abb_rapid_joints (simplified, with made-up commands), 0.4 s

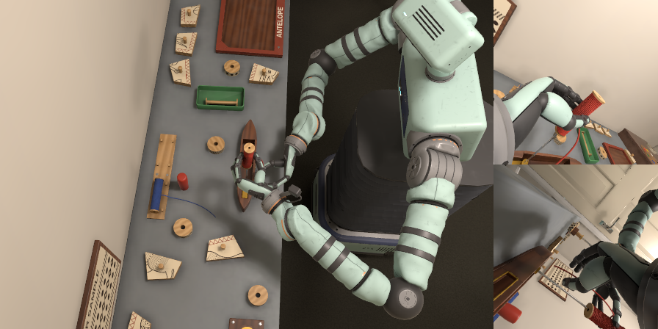R joints 60 10 -58 99 8 -39 -32, 501 214 84, 92 37 -14, -38 93 0, 22, tips 13 22 105, 18 56 105, 4 56 105. L joints 26 80 -12 118 137 -8 38, 548 221 222, 17 -99 0, -98 -17 3, 19, tips 12 -19 104, 19 -50 105, 3 -51 105. Torso joints 142. Base. Camera 550 690 1213, 0 -41 -91, -100 -7 4
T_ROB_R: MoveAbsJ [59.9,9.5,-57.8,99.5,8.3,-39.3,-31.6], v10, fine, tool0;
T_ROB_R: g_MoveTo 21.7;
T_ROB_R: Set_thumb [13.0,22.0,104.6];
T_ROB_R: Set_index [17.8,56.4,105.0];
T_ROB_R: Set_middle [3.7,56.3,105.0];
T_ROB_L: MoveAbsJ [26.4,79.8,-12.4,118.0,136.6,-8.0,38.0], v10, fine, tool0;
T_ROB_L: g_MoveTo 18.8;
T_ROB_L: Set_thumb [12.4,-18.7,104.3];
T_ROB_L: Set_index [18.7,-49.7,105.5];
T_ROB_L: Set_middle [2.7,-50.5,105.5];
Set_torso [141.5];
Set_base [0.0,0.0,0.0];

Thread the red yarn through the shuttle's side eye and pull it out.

T_ROB_R: MoveAbsJ [59.2,9.2,-57.5,99.3,7.6,-38.4,-31.4], v10, fine, tool0;
T_ROB_R: g_MoveTo 21.5;
T_ROB_R: Set_thumb [13.2,21.9,104.5];
T_ROB_R: Set_middle [3.8,56.4,105.0];
T_ROB_L: MoveAbsJ [25.5,78.2,-12.1,117.7,136.3,-8.6,37.5], v30, fine, tool0;
T_ROB_L: g_MoveTo 3.6;
T_ROB_L: Set_thumb [12.1,-27.0,102.6];
T_ROB_L: Set_index [18.1,-45.0,104.0];
T_ROB_L: Set_middle [3.0,-47.0,104.1];
Set_base [-0.1,0.0,0.0];
